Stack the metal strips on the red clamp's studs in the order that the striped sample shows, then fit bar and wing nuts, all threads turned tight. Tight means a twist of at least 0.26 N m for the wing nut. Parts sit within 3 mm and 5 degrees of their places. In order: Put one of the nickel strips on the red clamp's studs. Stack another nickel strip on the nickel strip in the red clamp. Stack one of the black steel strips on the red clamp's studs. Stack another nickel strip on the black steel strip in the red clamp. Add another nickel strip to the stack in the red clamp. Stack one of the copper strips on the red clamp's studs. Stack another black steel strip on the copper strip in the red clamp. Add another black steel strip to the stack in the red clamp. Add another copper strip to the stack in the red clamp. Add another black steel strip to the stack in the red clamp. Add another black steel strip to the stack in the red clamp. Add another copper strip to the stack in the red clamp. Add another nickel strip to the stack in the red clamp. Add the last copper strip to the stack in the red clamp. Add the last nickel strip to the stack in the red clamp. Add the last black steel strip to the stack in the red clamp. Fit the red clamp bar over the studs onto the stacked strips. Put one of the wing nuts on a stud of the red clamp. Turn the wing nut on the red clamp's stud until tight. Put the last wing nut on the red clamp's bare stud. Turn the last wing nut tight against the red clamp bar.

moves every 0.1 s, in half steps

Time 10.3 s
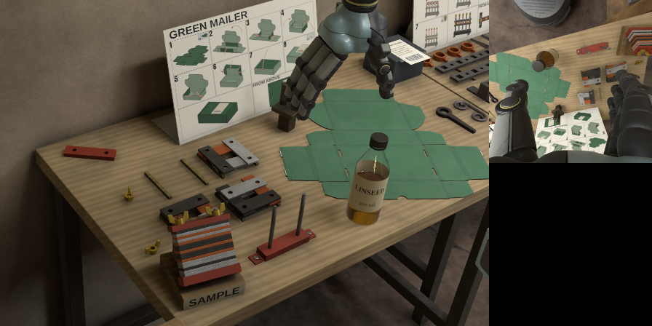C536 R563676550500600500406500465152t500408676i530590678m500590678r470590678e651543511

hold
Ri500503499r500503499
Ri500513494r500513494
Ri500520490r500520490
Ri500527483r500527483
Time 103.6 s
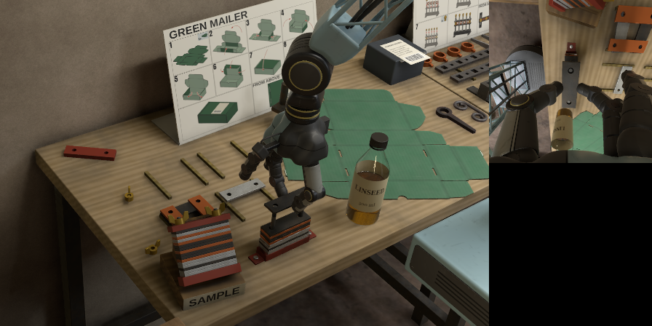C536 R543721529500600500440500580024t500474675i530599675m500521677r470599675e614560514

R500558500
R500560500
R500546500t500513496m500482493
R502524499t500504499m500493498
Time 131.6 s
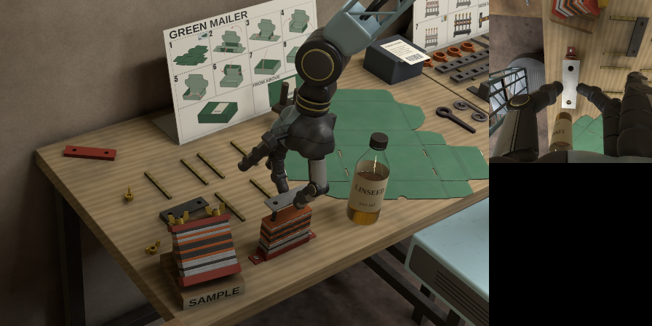C536 R544718529492599493439501579023t500474675i530608671m500521677r470596676e620558518

hold
R500500500497502499500
R501502502495502497500
R499504503492500496500
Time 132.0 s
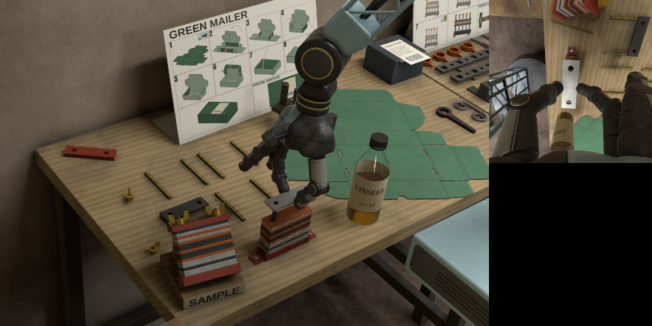C536 R544718529493599492440502580023t500474675i530608671m500521677r470596676e620558519

R499508503492500496500
R498510501
R500508500
hold
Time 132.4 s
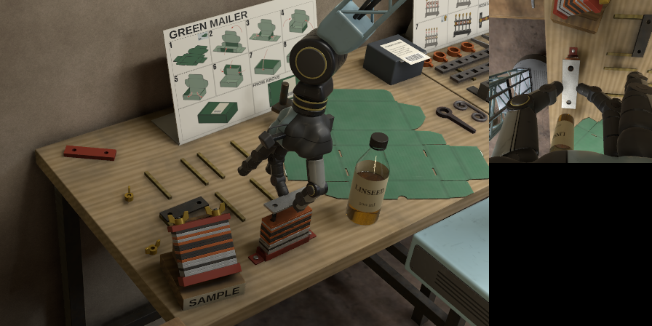C536 R544720529495599488440506580023t500474675i530608671m500521677r470596676e618560521

hold
hold
R503516501
R503532501
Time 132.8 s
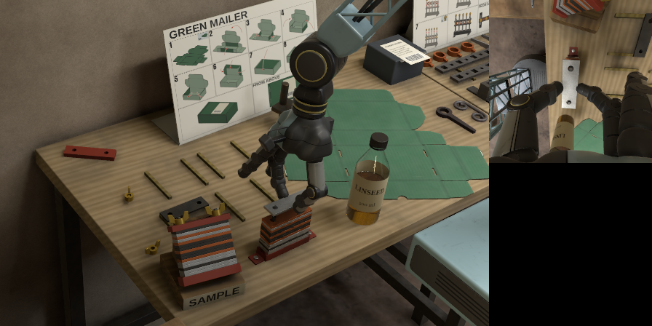C536 R544722529494599488440506580023t500474675i530608671m500521677r470596676e617560522

R501536502
R500526500t500513495m500482493
R502516499t500504499m500494498
Rt500499500m500500501
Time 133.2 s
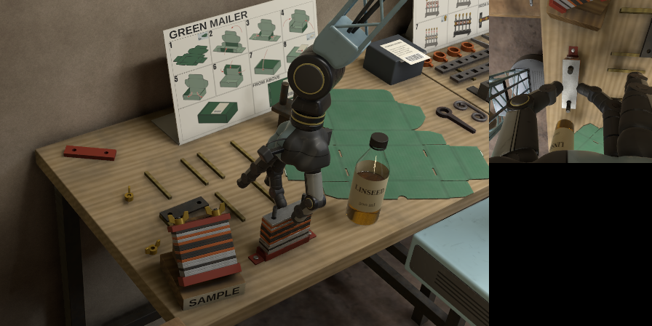C536 R544727529495599488440506580025t500474675i530608671m500522677r470596676e612562524

Rm500501500
R500500500t500499500
Rm500500499
Rt500497500m500502500
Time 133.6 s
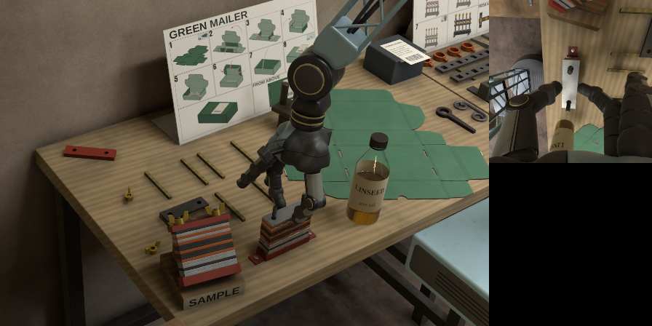C536 R544727529494599488440506580028t500472676i530608671m500523677r470596676e612562525

Rt500496500m500503500
R500496500
R500478500t500499500i500507495m500503500r500512494
R498456501502500499500r500520489
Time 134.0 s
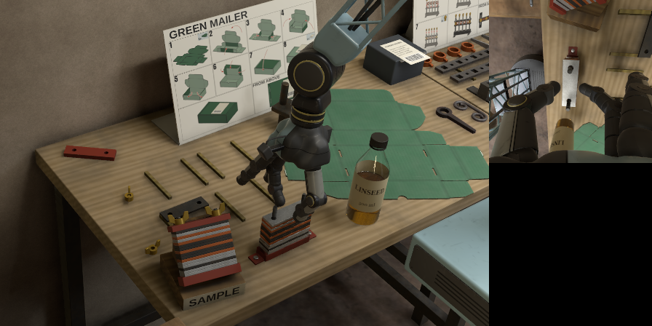C536 R544724530494599489440506580035t500469676i530610669m500527677r470602673e613562524

R489432504504500499500i500513490m500502501r500520488
R472424511504500499500i500509492m500502501r500515489
R442452523505500496500i500509492r500510492
R419494530505500496500i500506495r500507494
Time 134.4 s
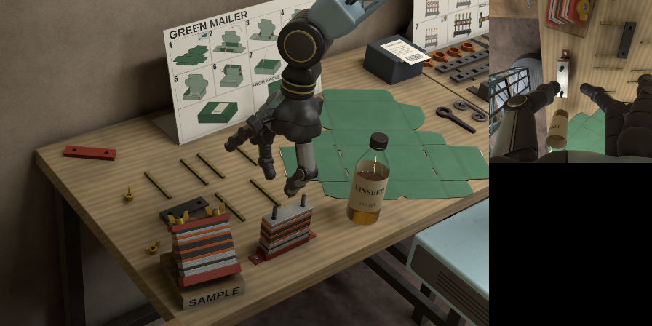C536 R536712533496600492440504580036t500469676i530621660m500529678r470622660e618559519

R406528533505500496500
R408542534503500497500i500502498r500502498
R411546535504500499500
R411548535504500499500
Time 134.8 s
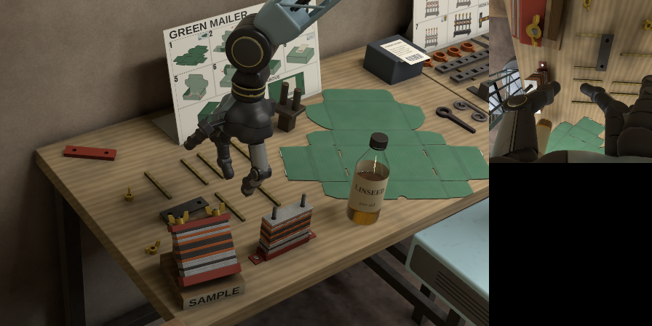C536 R517721540499600494440504580036t500469676i530624657m500529678r470624657e600568526

R410548533506500498500
R412548533
R416552532504500501500
R426554530506500500500
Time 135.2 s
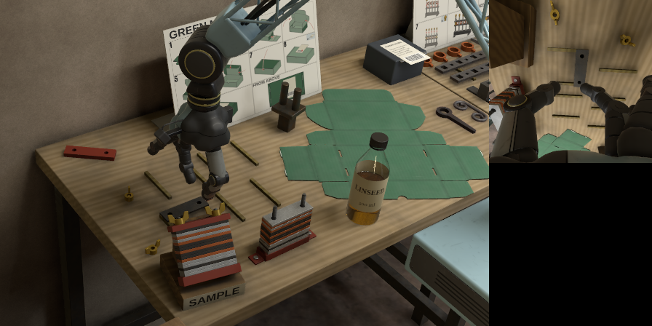C536 R499731547501600497441503580036t500469676i530625657m500529678r470625657e582580531

R452554520
R475546506
R492528502503500501500
hold
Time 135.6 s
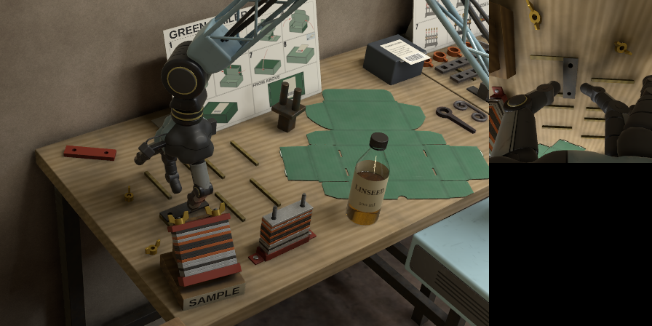C536 R494740549501600499440502580036t500469676i530625657m500529678r470625657e573588533

hold
hold
hold
hold
R502518499
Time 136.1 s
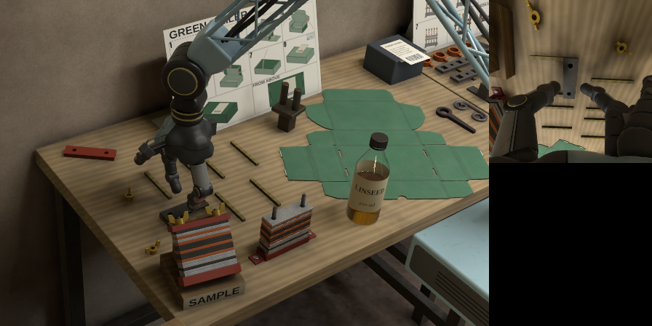C536 R494739549501600499440501580036t500469676i530625657m500529678r470625657e573588532

R504536499500498500500
R503542497
R501532497t500501500m500498500
R500518500501500502500t500505500m500494500
